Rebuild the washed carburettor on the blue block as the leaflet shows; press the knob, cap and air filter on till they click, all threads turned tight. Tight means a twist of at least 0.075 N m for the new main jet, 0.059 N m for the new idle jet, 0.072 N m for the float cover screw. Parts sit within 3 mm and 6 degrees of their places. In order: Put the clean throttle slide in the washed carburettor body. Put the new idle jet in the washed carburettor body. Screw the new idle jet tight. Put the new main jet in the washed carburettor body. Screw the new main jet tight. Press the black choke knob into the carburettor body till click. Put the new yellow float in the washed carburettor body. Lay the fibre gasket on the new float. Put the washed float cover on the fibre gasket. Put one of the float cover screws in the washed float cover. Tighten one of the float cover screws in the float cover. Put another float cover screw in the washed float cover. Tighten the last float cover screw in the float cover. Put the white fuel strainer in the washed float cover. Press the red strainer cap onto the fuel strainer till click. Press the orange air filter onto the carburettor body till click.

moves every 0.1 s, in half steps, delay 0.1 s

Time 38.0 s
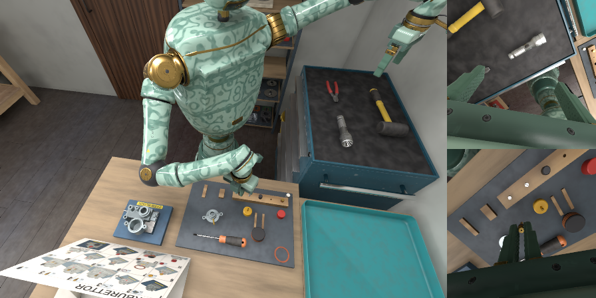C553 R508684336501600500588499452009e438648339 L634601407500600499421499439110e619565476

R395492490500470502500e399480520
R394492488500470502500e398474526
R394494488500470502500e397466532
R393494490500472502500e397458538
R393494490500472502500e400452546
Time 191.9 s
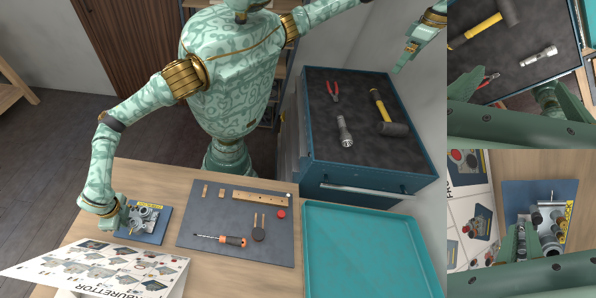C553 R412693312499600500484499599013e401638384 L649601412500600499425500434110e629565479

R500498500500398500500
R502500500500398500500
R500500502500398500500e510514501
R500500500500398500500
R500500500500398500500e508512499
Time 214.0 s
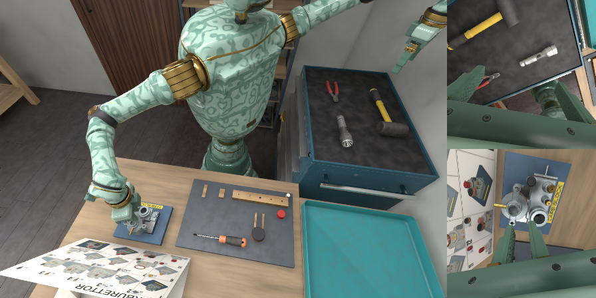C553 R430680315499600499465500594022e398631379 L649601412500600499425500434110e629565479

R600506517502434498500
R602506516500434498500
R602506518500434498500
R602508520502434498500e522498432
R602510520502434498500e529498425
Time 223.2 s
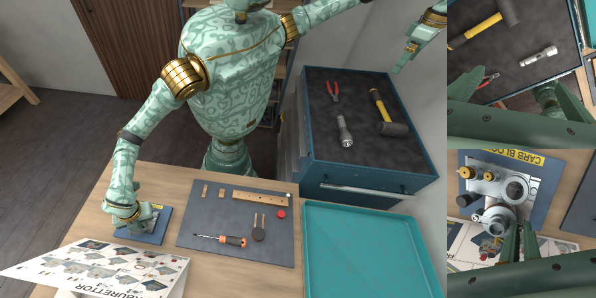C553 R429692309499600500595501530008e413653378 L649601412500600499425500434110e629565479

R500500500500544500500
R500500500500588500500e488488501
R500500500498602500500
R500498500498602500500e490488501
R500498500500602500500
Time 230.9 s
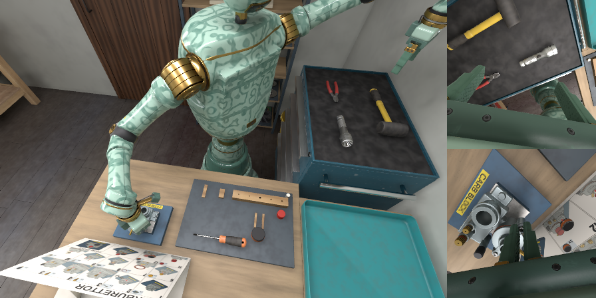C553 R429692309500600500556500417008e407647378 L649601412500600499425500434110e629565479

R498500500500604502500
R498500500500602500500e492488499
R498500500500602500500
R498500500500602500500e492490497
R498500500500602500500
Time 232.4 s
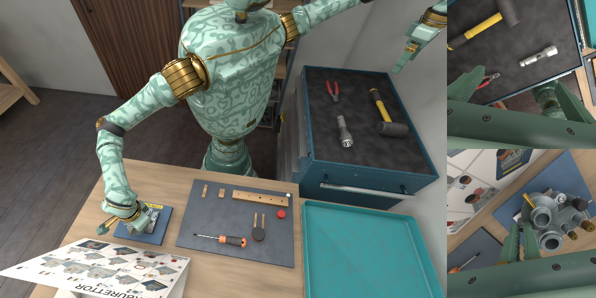C553 R429692309499600500431499572008e401637376 L649601412500600499425500434110e629565479

R498498498500600500500
R498498498498568500500
R498498498498526502500
hold
hold
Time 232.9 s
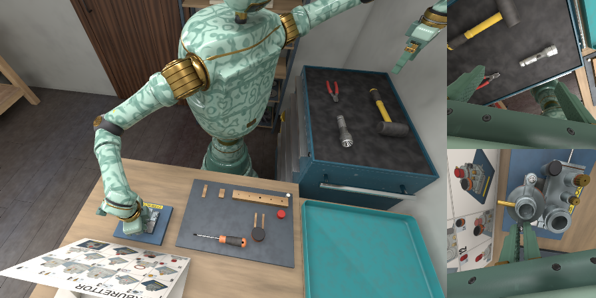C553 R429692309499600500475499597008e401636376 L649601412500600499425500434110e629565479

R500500500500500500500
hold
hold
hold
R500500500500500500510
R500500500500500500505
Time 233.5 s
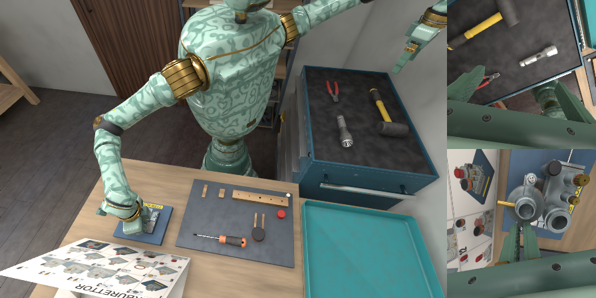C553 R429692309499600501475499597011e400636376 L649601412500600499425500434110e629565479

hold
hold
hold
R498498500500470500500
R498498500500428500500
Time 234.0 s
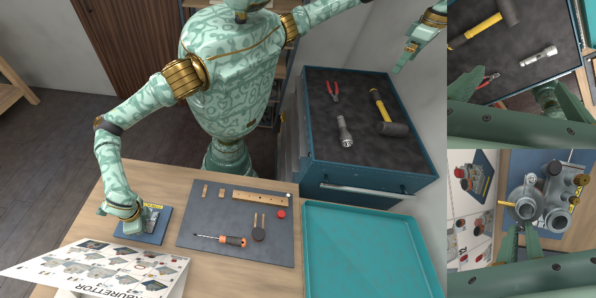C553 R429692309499600501466499594013e401636376 L649601412500600499425500434110e629565479

R500498500500406500500e507514505
R500498500500398500500
R500500500500396500500
R498500500500398500500e506512503
R498500500500398500500
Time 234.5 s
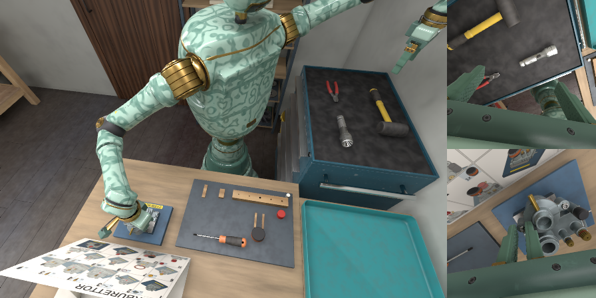C553 R428692309499600500404499527013e402639377 L649601412500600499425500434110e629565479

R500500500500398500500e508512501
R500500502500398500500
R500500502500398500500e508512501
R500500500500396502500
R500500500500396502500e508512499
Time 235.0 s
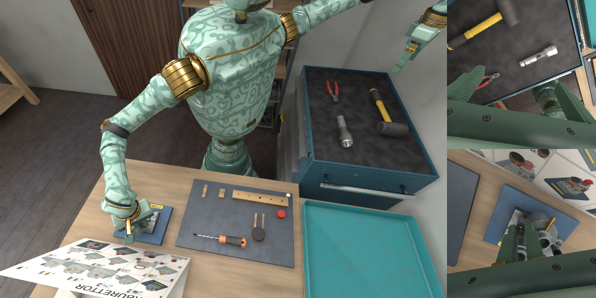C553 R428692309499600500425499434013e404642378 L649601412500600499425500434110e629565479

R500498500500398500500
R500498500500398500500e510512501
R500500502500398500500
R500500502500396500500e510514501
R500500500500396500500
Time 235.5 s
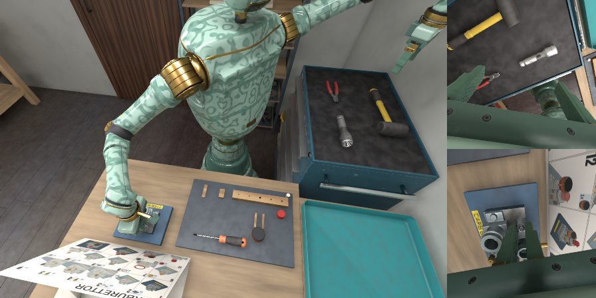C553 R429692309500600500515500401013e407645378 L649601412500600499425500434110e629565479

R500500500500398502500e510512499
R500500500500398502500
R500500500500398500500e510512501
R500500500500398500500
R500500500500398500500e510514501
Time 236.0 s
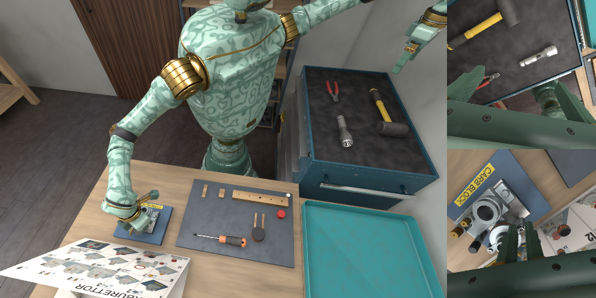C553 R429692309499600500591501458013e409648378 L649601412500600499425500434110e629565479

R500500502500398500500
R500498502500398500500e512514501
R500498500500424500500
R498500500500468500500
R498500500500494500500
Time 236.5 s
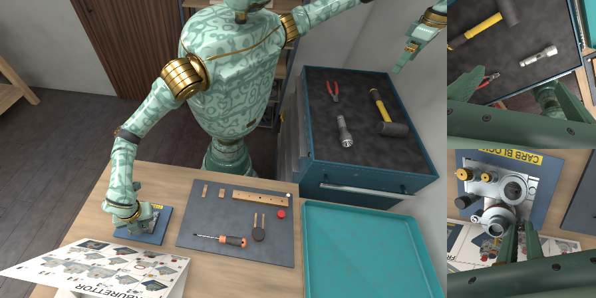C553 R429692309499600500595501530013e411651378 L649601412500600499425500434110e629565479

R500500500500500500487
hold
hold
hold
hold
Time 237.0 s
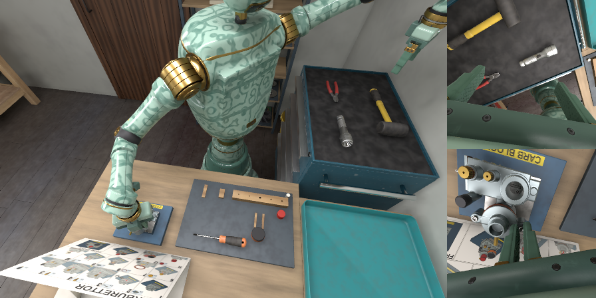C553 R429692309499600500595501530008e411651378 L649601412500600499425500434110e629565479

R500500500500528500500
R500500500500570500500e494492501
R500500500500594500500
R500500500500602500500e490490499
R500500500500604500500
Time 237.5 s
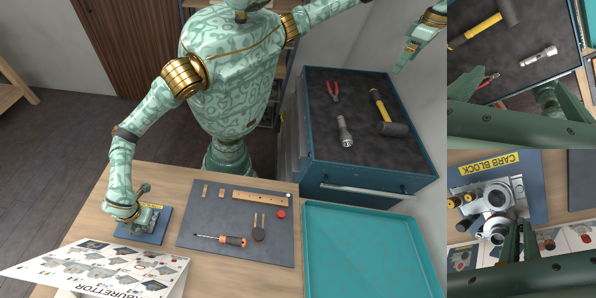C553 R429692309499600500594501466008e409649378 L649601412500600499425500434110e629565479

R500498500500602500500e490490501
R500498500500602500500
R500498500500602500500e492488499
R500498500500602500500
R500498500500602500500e492488499
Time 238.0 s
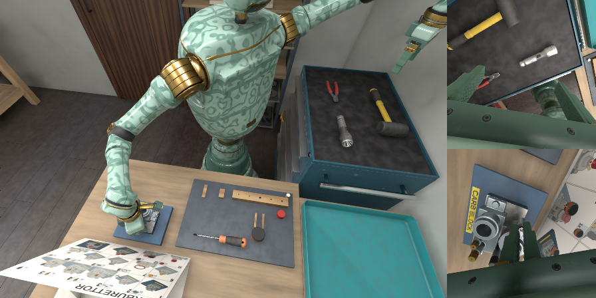C553 R429692309500600500523500403008e407646378 L649601412500600499425500434110e629565479

R500498500500602500500
R500498500500602500500e492490499
R500498500500602500500
R500498500500604502500e492490499
R500498500500604502500
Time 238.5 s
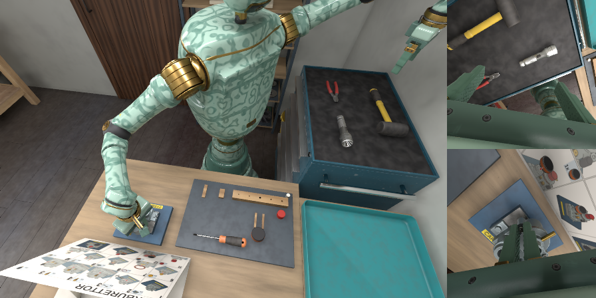C553 R429693309499600500431500428008e404643377 L649601412500600499425500434110e629565479

R500498500498602500500
R498498500498602500500e494490501
R498498500500602500500
R500498498500602500500e494490497
R498498498500602500500
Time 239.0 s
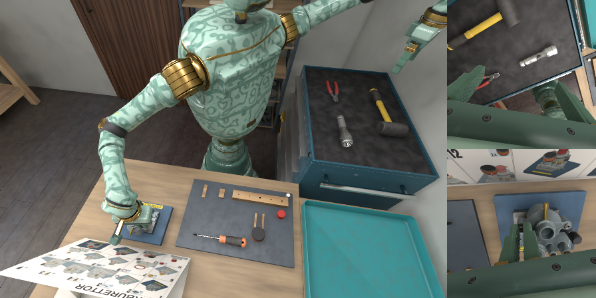C553 R429693309499600501402499518008e402639377 L649601412500600499425500434110e629565479

R498498498498604500500
R498498498498602500500e496492500
R498498498498602500500
R498498498498602500500
R498498498500576500500e498496498
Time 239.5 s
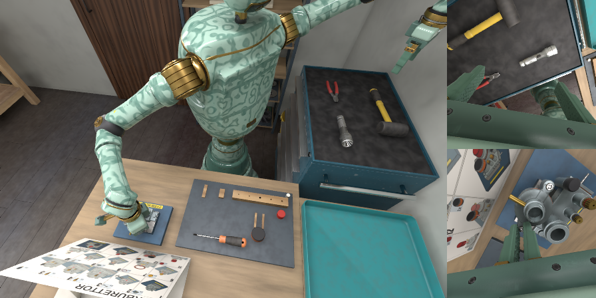C553 R429693309499600500461500592008e401636376 L649601412500600499425500434110e629565479

R498498500500534500500
hold
hold
R498498498498498502510
R498498498500498502505
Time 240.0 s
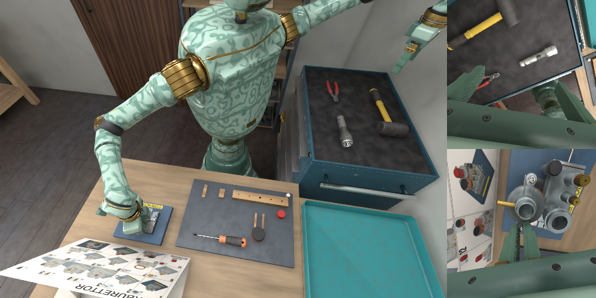C553 R429693309499600500475500597017e401636376 L649601412500600499425500434110e629565479

R500498500500500500500
R500500502
R500500502500490500500
R500500500500450500500
R500500500500414500500
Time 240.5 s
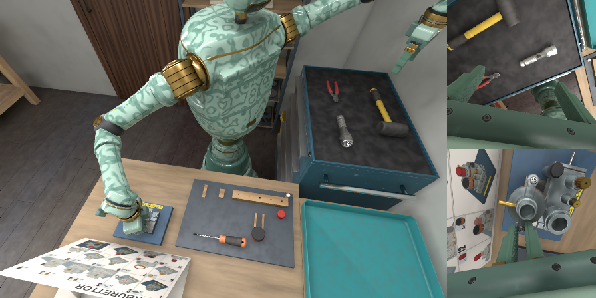C553 R429693309499600500459500591013e401636376 L649601412500600499425500434110e629565479

R500500500500400500500e506512503
R500498500500396500500
R500498502500398500500e506510501
R500500502502398500500e508514501
R498500500500396502500
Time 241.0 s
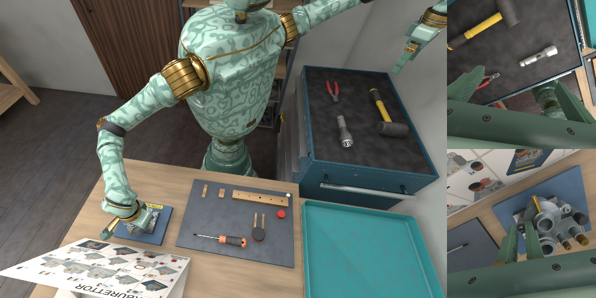C553 R429692309500600500401499517013e403640377 L649601412500600499425500434110e629565479

R500500500500398500500
R500500500500398500500e508512501
R500500500500398500500
R500500500500398500500e508512501
R500500502500398502500
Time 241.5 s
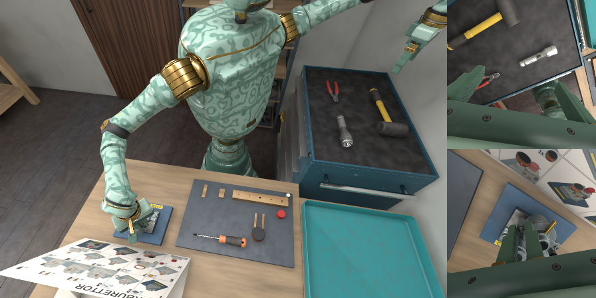C553 R429693309500600500432500427013e404642378 L649601412500600499425500434110e629565479

R500498502500398502500e508512501
R500498500500396500500
R500500500500396500500e510514501
R498500500500398500500
R500500500500398500500e510512501
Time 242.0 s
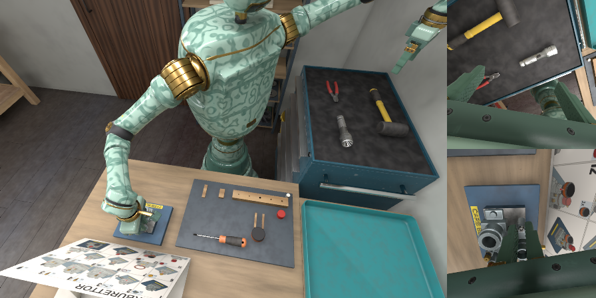C553 R429692309499600500524500403013e407646378 L649601412500600499425500434110e629565479

R500500502500398500500
R500500502500398500500e510512501
R500500500500398500500
R500500500500396500500e510512499
R500500500500396500500
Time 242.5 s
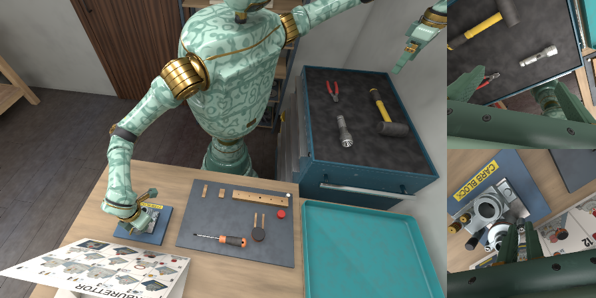C553 R429693309499600500594501467013e409649378 L649601412500600499425500434110e629565479

R500500500500398500500e512514501
R500500502500408500500
R500498500500446500500
R500498500500484500500
R500500500500498500500
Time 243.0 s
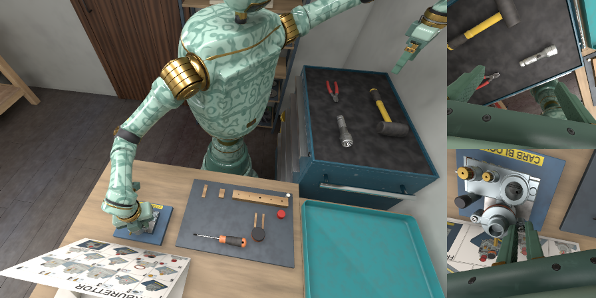C553 R429692309499600500595501530013e411651378 L649601412500600499425500434110e629565479

R500500500500500500487
hold
hold
hold
R500498502500510500500
R500498502500548500500e498500502
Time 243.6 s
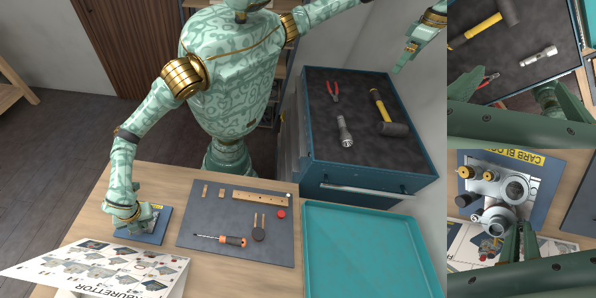C553 R429693309499600500596501529008e411650378 L649601412500600499425500434110e629565479

R500498502500586500500
R500498500500600500500e492490499
R500498500500602500500
R500498500500604500500
R500498500500602500500e490490501
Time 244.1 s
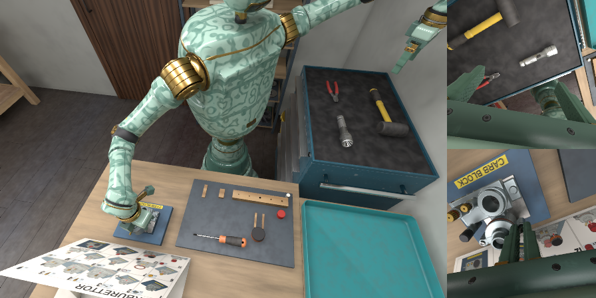C553 R429693309499600500586501448008e408647378 L649601412500600499425500434110e629565479

R500498500500602500500
R500498500500604500500e492490499
R500498500500602502500
R500498500500602502500e492488499
R500498500500604500500
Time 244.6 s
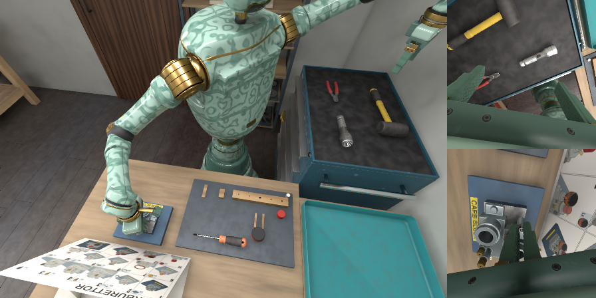C553 R429693309499600500504500400008e406645378 L649601412500600499425500434110e629565479

R500498500500602500500
R500498500498602500500e494490499
R500498500498602500500
R500498500500602500500e494492499
R500498500500602500500
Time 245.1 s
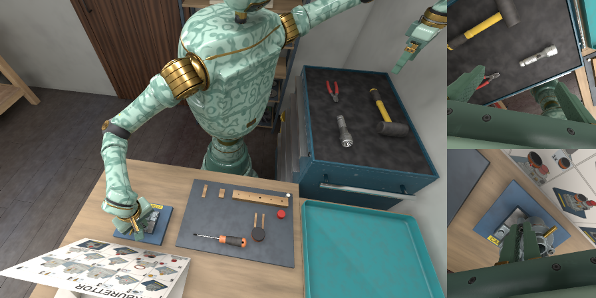C553 R429693309499600500418499442008e404642377 L649601412500600499425500434110e629565479

R500498500498604500500
R500498500498604500500e494490499
R500498500500602500500
R500498500500602500500e496492498
R500498500498602500500
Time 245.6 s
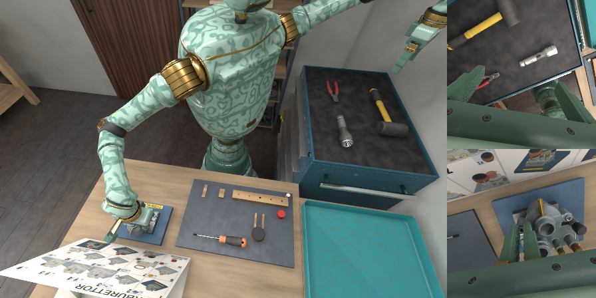C553 R429693309499600501407499537008e402638377 L649601412500600499425500434110e629565479

R498498498498602500500
R498498500498602500500e494490499
R498498500500592500500
R500498500500554500500
R498498500498518500500
